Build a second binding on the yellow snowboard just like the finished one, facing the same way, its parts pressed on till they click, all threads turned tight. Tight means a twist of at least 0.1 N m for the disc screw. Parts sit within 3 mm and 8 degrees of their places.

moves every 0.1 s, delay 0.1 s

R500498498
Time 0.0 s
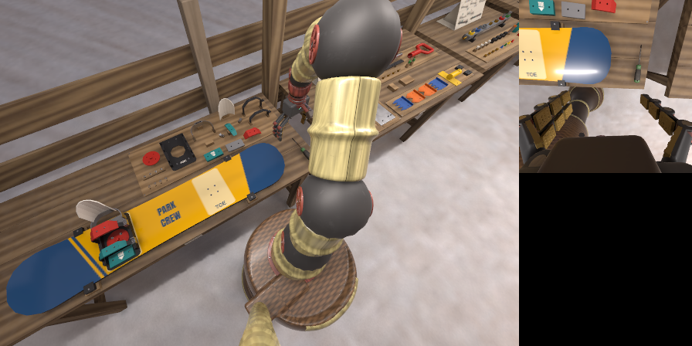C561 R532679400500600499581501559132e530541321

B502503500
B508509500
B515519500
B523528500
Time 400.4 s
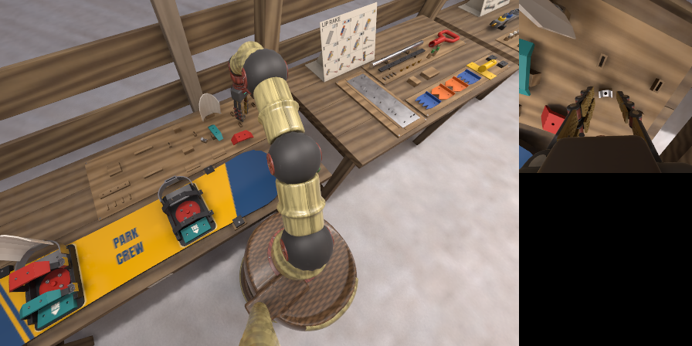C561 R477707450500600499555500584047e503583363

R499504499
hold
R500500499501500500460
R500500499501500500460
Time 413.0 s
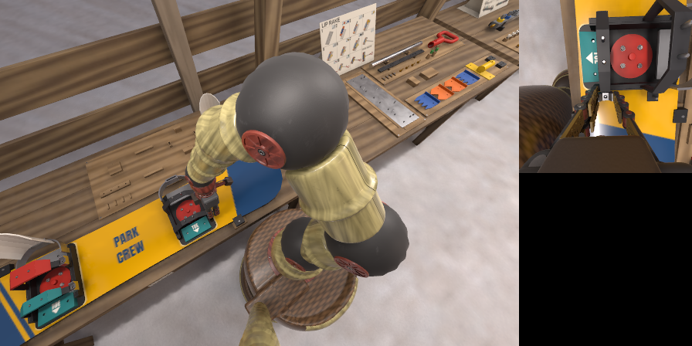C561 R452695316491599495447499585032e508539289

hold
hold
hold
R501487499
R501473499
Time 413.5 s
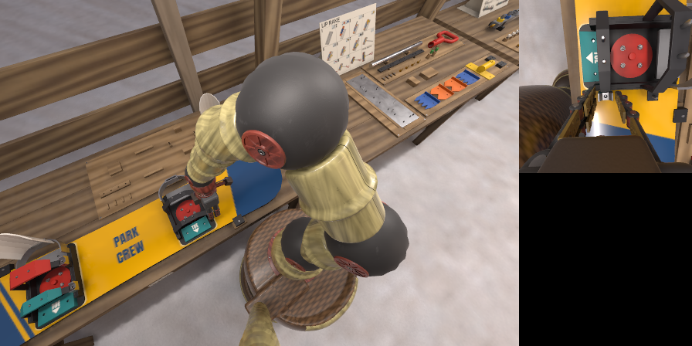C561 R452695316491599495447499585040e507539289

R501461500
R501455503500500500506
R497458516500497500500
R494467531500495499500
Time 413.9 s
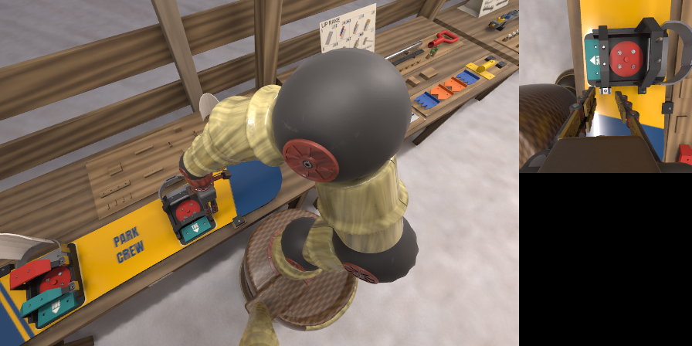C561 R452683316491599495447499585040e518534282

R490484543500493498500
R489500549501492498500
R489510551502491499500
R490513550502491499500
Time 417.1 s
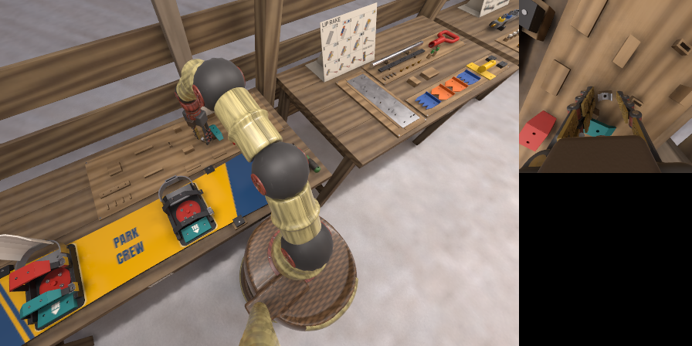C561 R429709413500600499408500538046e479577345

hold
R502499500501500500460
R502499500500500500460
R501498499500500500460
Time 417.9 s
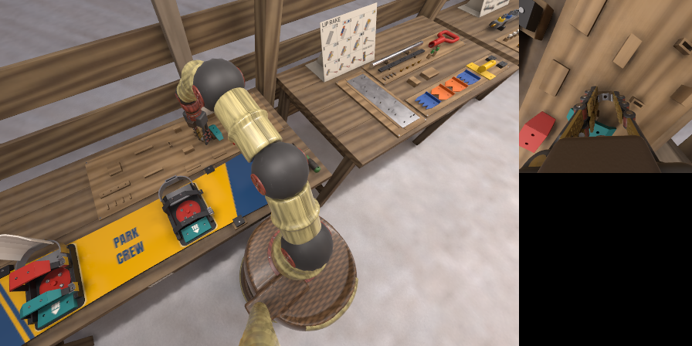C561 R429710414500600500408500538030e479577345

hold
hold
hold
R502497500
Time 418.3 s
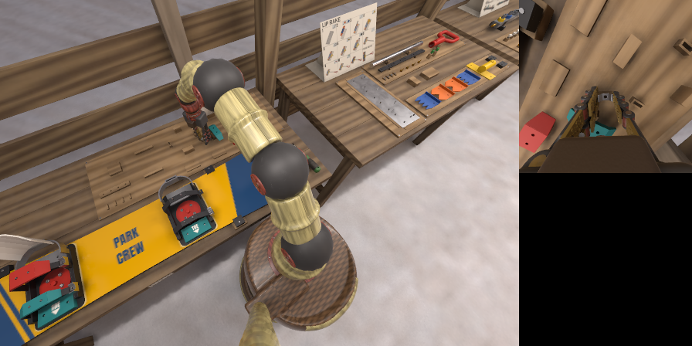C561 R429710413500600500408500538029e478577345

R502489500
R501481500
R501484500
R501493499
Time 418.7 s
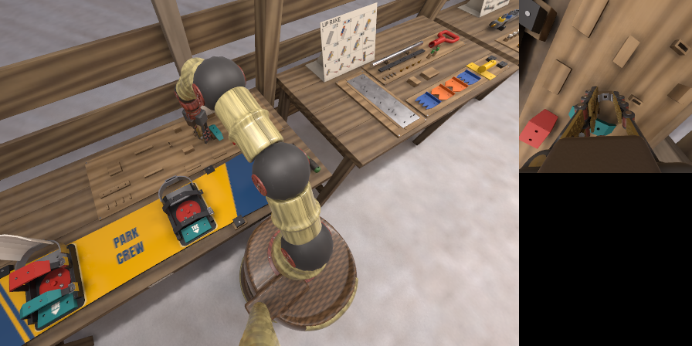C561 R429706413500600500408500538029e479575344

hold
hold
R503492487500503501500
R505485472500506501500
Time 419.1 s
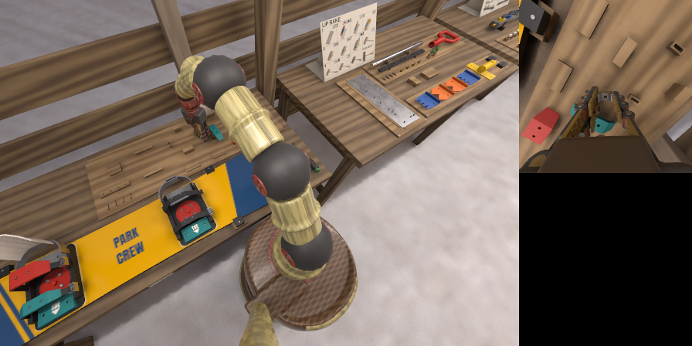C561 R429705413500600500408500538029e479574344

R507478460500509500500
R507477454499510499500
R507476454499510500500
R507477453499510500500
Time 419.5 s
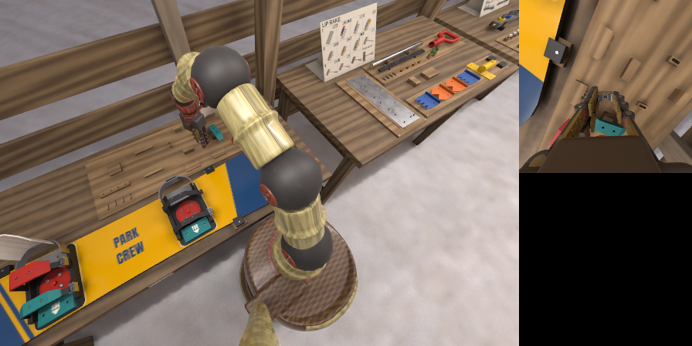C561 R431698399500600501413499549029e483563333

R508476453499511500500
R507476452499511499500
R507476452499511499500
R508476452499511500500
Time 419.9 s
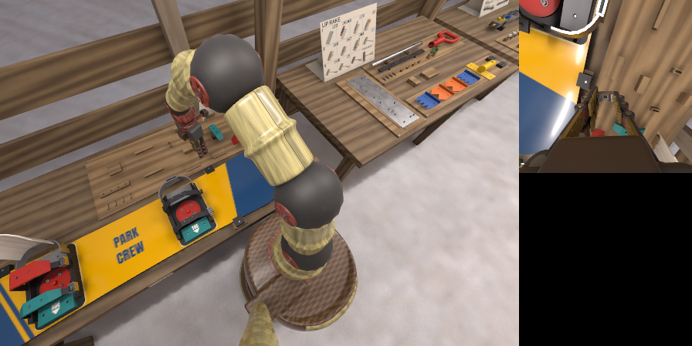C561 R433688378500600501422499562029e489551318

R508476452498510500500
R508476452498510500500
R508476453499511500500
R507477453499511500500
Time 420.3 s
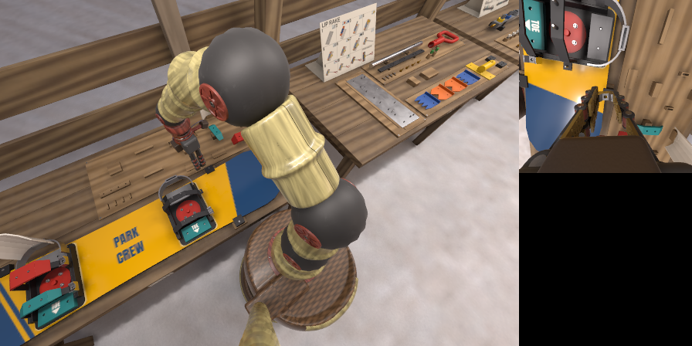C561 R436678358500600501432499574029e497542304

R507481455499510499500
R506488459498509499500
R505503470498507500500
R503518482499504500500
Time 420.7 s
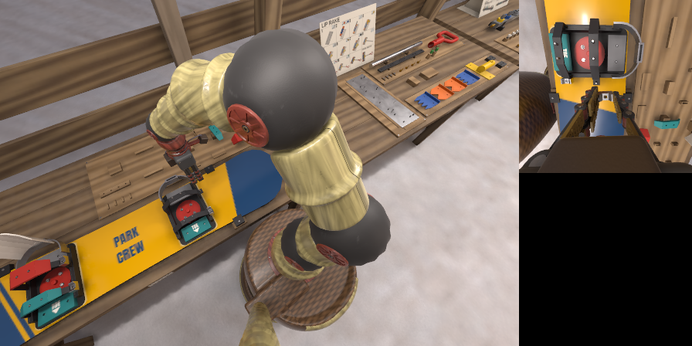C561 R439671339500600501444499583029e505536292

R502526493
R501524498
R502514499
R502503499
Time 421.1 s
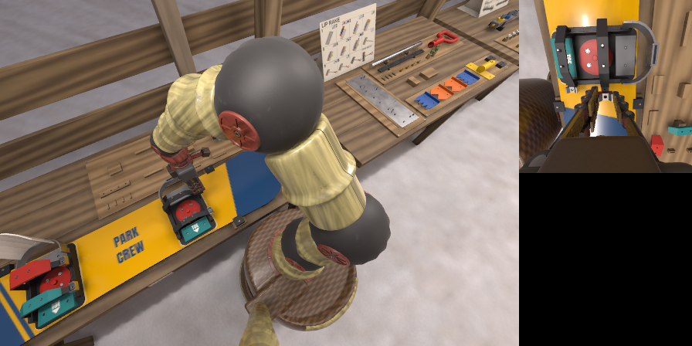C561 R439681335501600500447501585029e502538293

hold
hold
R501502500
R501506501
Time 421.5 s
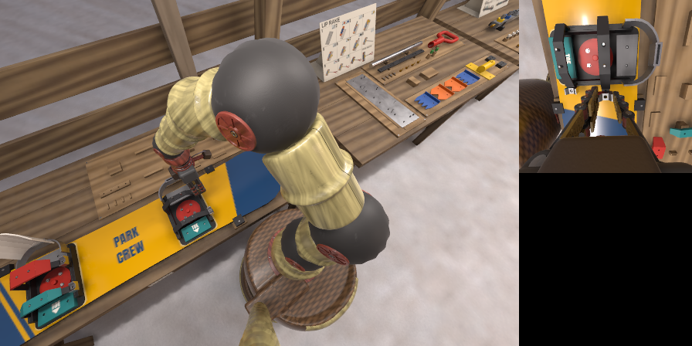C561 R439682334500600500447500585029e501539293

R501508500
R502507500
R502506499
R502506499
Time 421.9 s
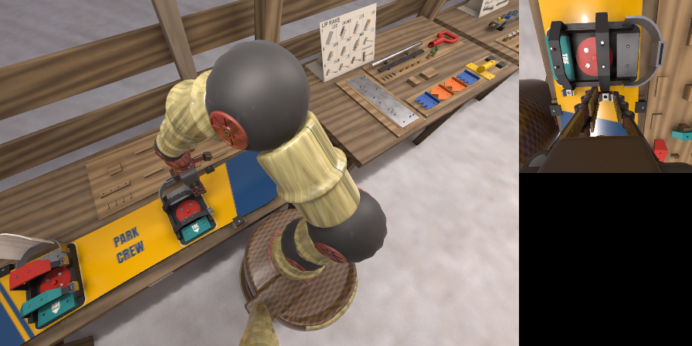C561 R439685334501600500447500585029e500540294

R501503500
R501500500
hold
hold
R501503500
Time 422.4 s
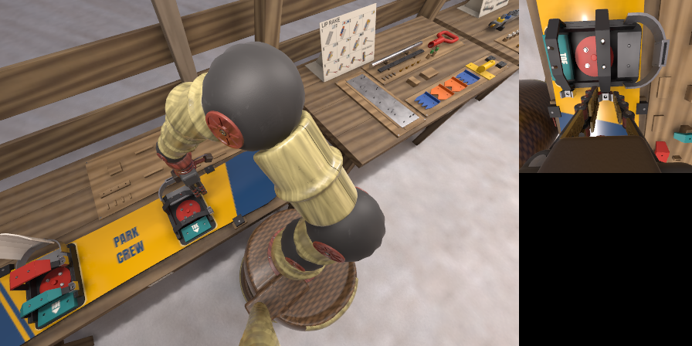C561 R439687334501600500447500585029e498540295

R501507500
R501510500
R501513500
R502514500
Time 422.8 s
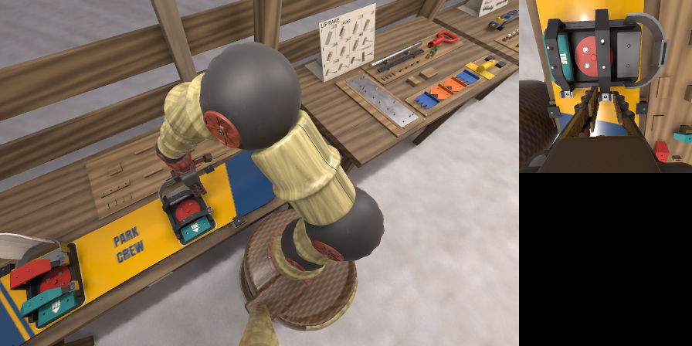C561 R438687335500600501447500585029e497541297

hold
hold
R501507499
R501502499
R501499500
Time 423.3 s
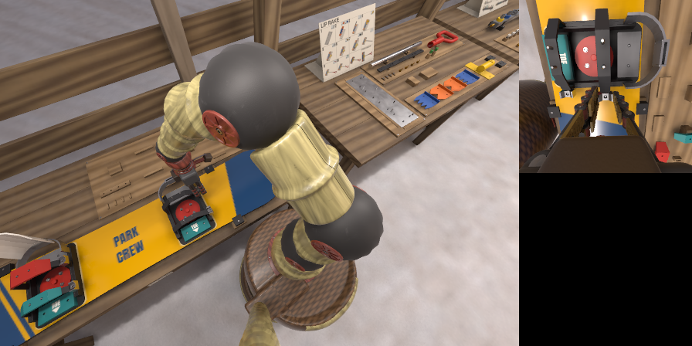C561 R438688335501600500447500585029e496541297

R501496500
hold
hold
hold
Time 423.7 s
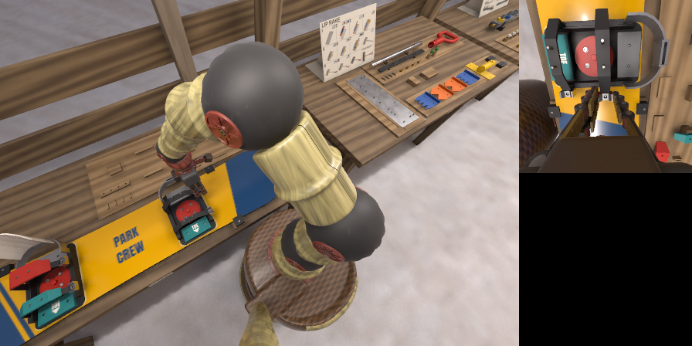C561 R439687335501600500447500585029e498541295

R501497500
R501498500500500500511
hold
hold
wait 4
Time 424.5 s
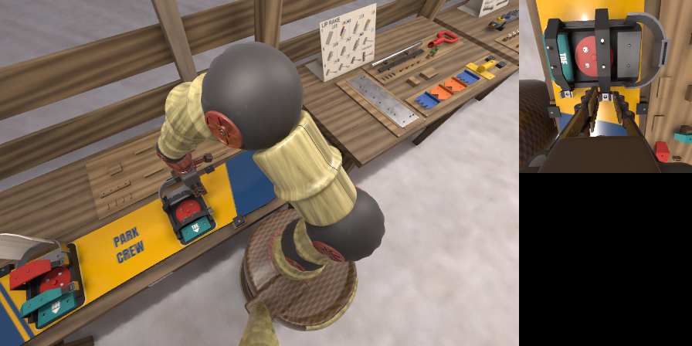C561 R439687335501600500447500585030e498541295

R502499499
hold
hold
hold
R502487500
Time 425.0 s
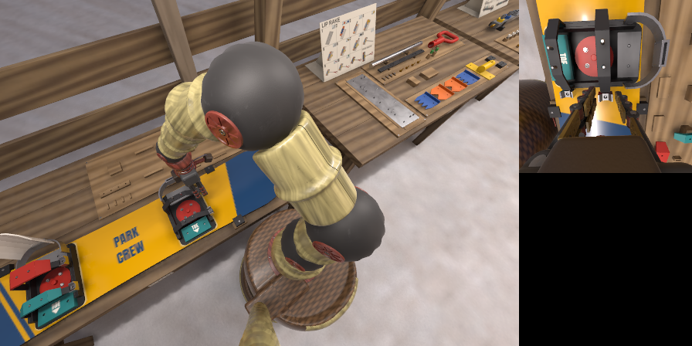C561 R439687334501600500447500585040e498541295

R502474502500501500514
R502465510500505500500
R503467521500511500500
R502480535500516500500
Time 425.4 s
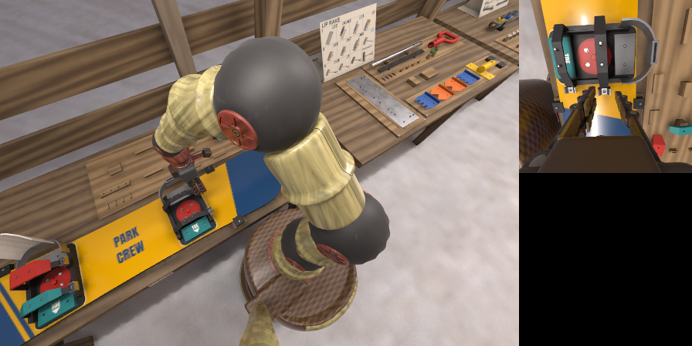C561 R440679336501600500450500587041e503538293

R502496545500520500500
R502506549500522500500
R503508549501523500500
R504508548501523500500
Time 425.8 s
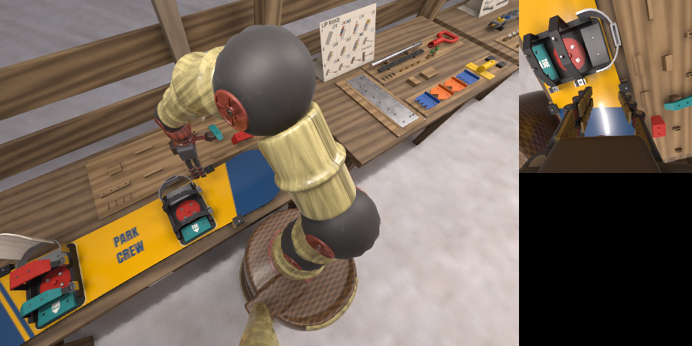C561 R440675354501600500476501597054e501539300

R504508548501522500500
R503508548501522500500
R503509548501523501500
R503509548501523501500
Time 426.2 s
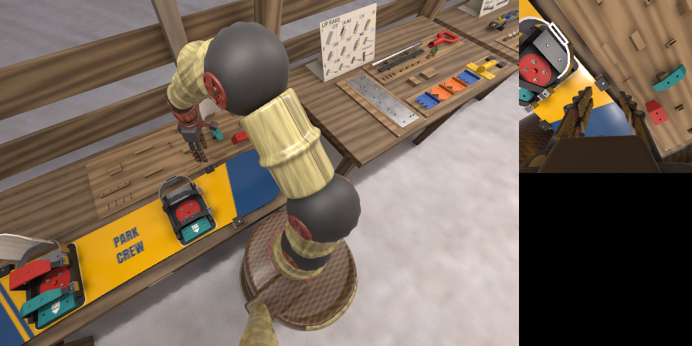C561 R441679375501600499509501600054e495545313

R503509548501522500500
R503508548501522500500
R503508548501522500500
R503508548501522500500
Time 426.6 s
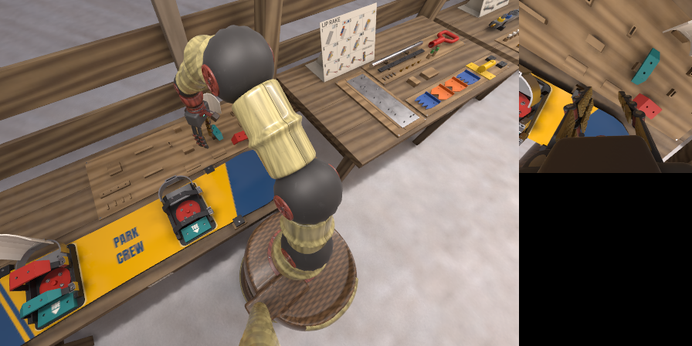C561 R441683395501600499542501591054e492553326

R503508548502522500500
R503508547502522501500
R503509544501521501500
R502513532501516500500
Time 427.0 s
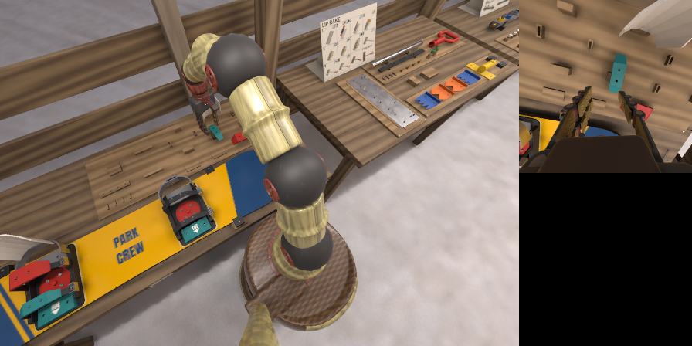C561 R442687416500600500569500572054e490562339

R501515519501509500500
R501510507
R501502500501501501500
R501498498
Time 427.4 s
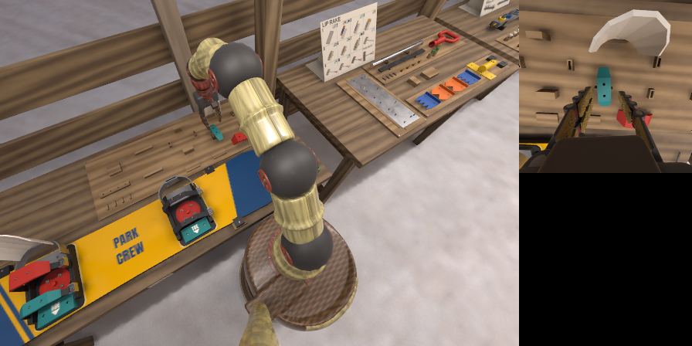C561 R443693425500600499580500560054e488570346

hold
hold
hold
R500499499
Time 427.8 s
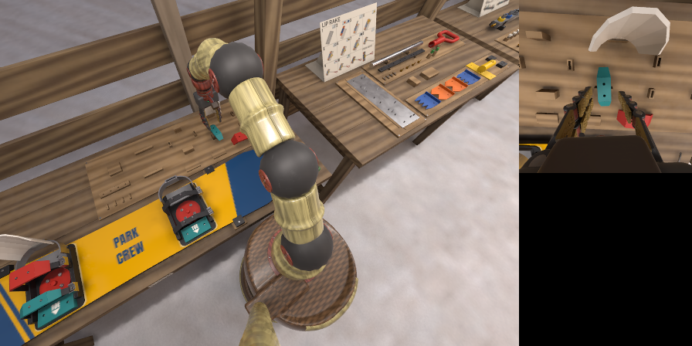C561 R442693426500600500580500560054e488570347

R499499499
hold
hold
hold
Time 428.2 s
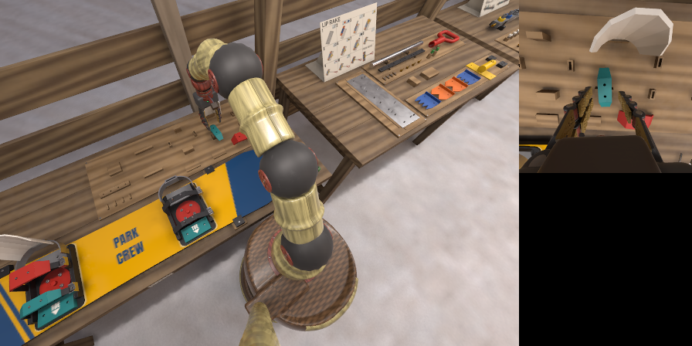C561 R442694425500600500580500560054e488570347

R501507498
R501517498
R501521498500501500500
R500518499
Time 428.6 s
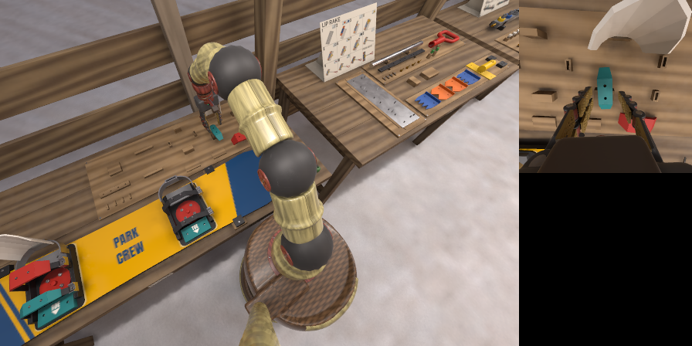C561 R442699425500600500580500560054e487572348

R501515498
R501511498
R501505499
hold
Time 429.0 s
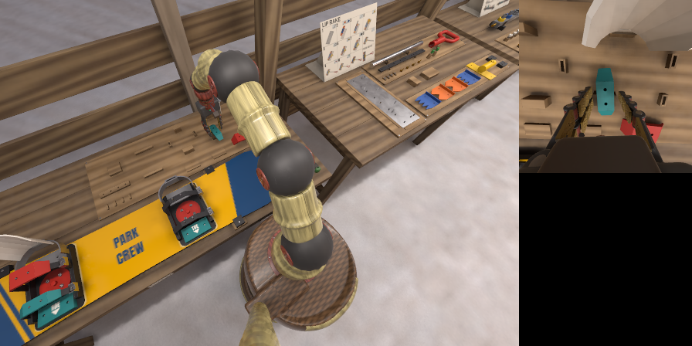C561 R442705425500600500580500559054e486575349

hold
R501499499500500500460
R501499499500500500460
R501499499500500500460
hold
R502499500501500499460
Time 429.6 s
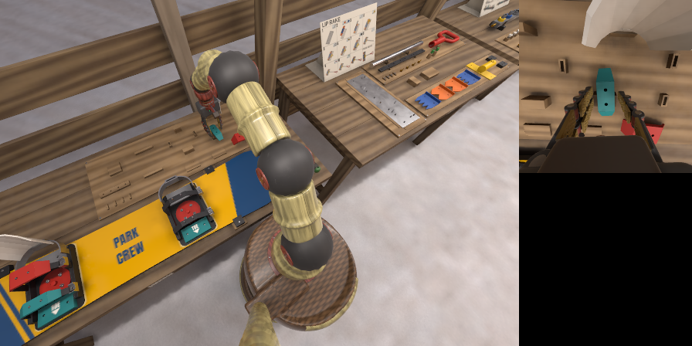C561 R442705425500600500580500559050e486576350

R501499500501500500460
R501499500500500500464
hold
hold
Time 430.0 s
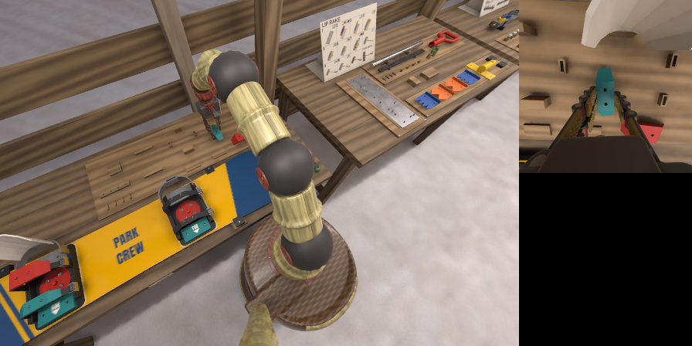C561 R442705425500600500581500559036e486576350

hold
R501494499
R501485499
R500481499
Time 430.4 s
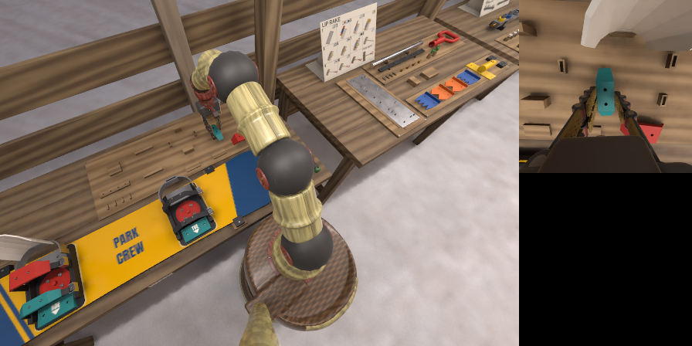C561 R442705425500600500581500559035e486576349

hold
hold
R501499500
hold
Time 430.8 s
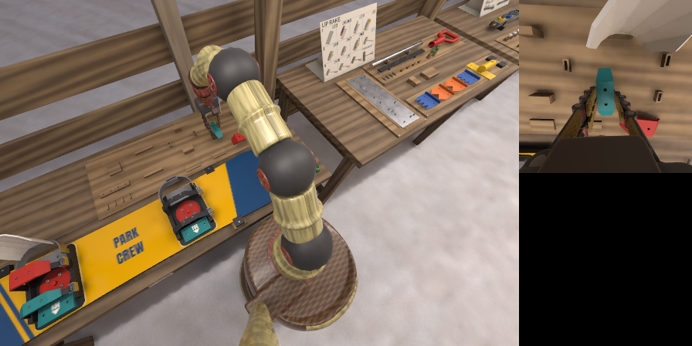C561 R442700425500600500581500559035e487573348

hold
hold
R501497499
R501497499
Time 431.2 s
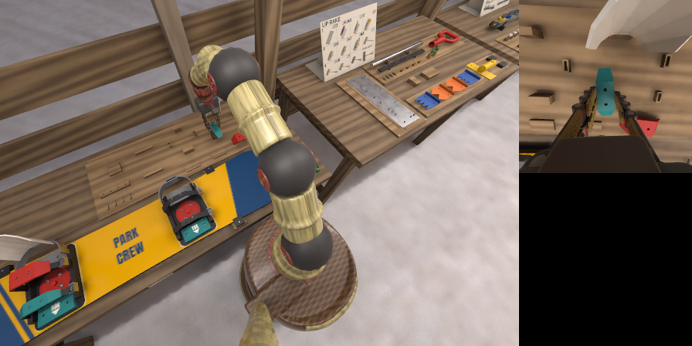C561 R442700425500600500581500559035e487573348

hold
hold
R501487498
R501477494500498500500
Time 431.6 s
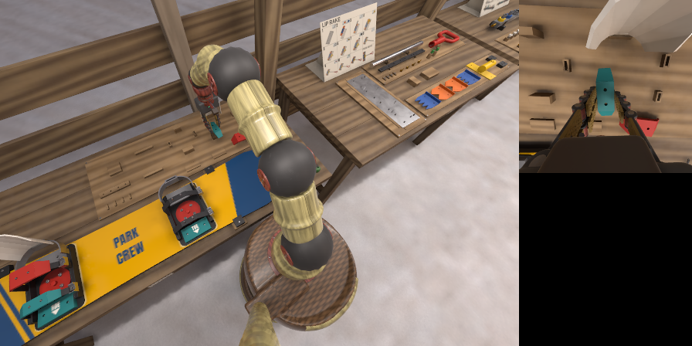C561 R442700425500600500581500559035e487573348

R500472479500493500500
R499477463500488500500
R497480454500484500500
R497483450500483499500
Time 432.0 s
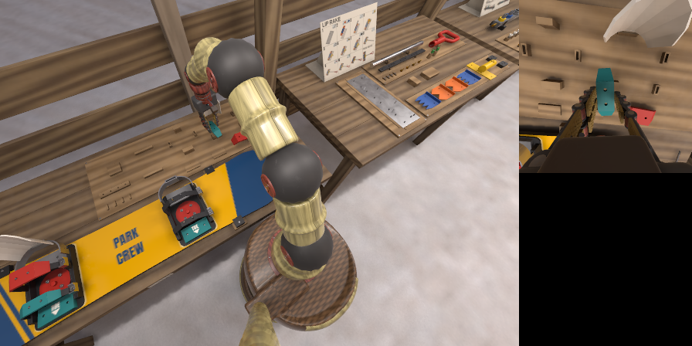C561 R442691416500600501574500567035e489564340

R497485450499482499500
R498486450499482500500
R498485450499482500500
R498484450499483500500
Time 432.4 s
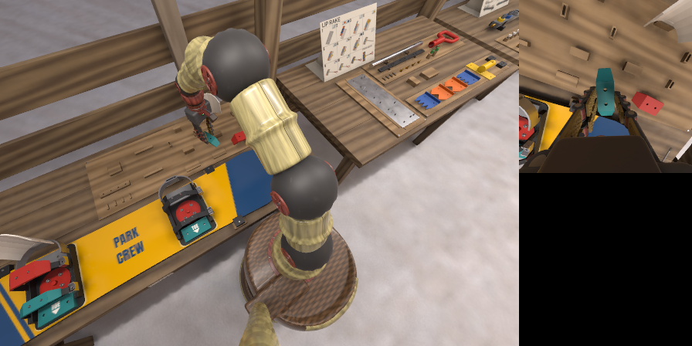C561 R440684396500600501554499584035e492553326

R498484450499483499500
R498485450499482499500
R497485450498482500500
R497485450498482500500
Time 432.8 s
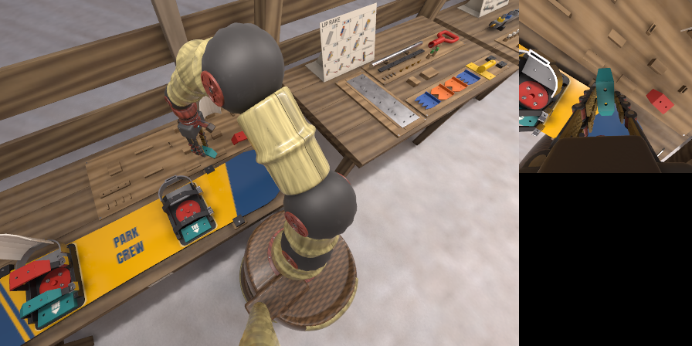C561 R439678374501600502531498595035e495544312

R498484450499482500500
R498484450499482500500
R498484450499483500500
R497485450499483499500
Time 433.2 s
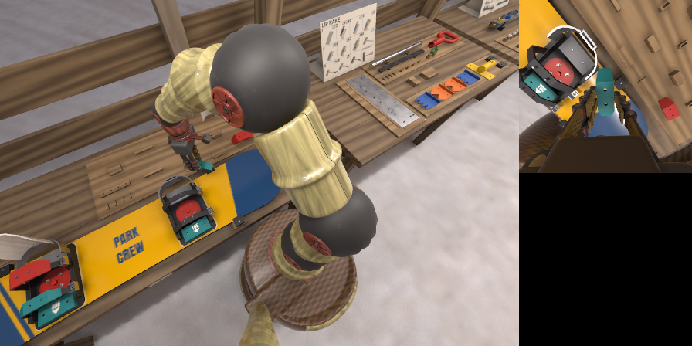C561 R438672353500600501504499600035e501538298

R497485451499482500500
R497484451499482500500
R498484450499482500500
R498485450499483500500
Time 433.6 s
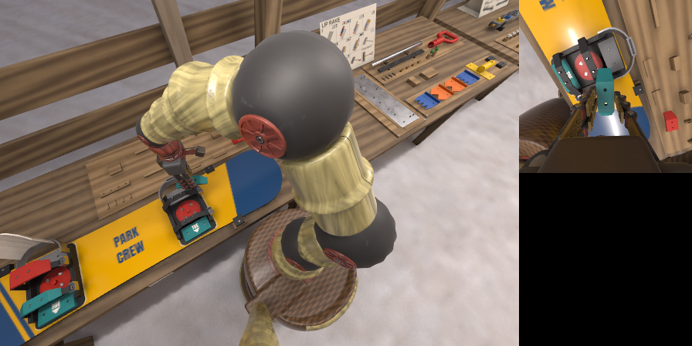C561 R436666332500600502478498598035e509534287

R497490452498484500500
R497496457498485500500
R498507466499488500500
R499516475499491500500
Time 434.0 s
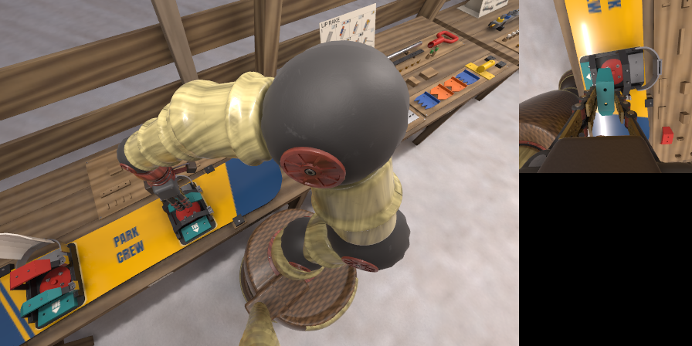C561 R435663312500600502455499589035e514532281

R500524486499495500500
R500528495499498500500
R501528499
R501524500
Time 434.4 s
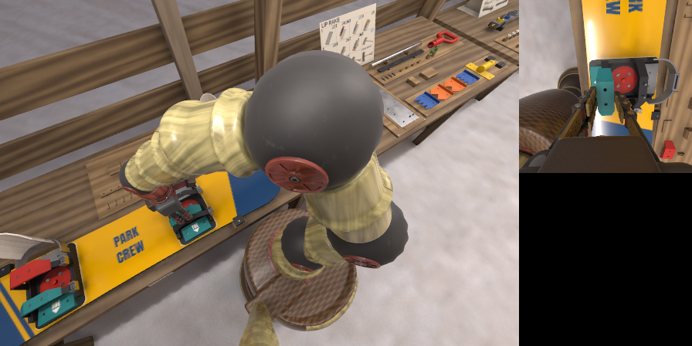C561 R434673305501600501447500585035e509534281

R502514499
hold
hold
hold
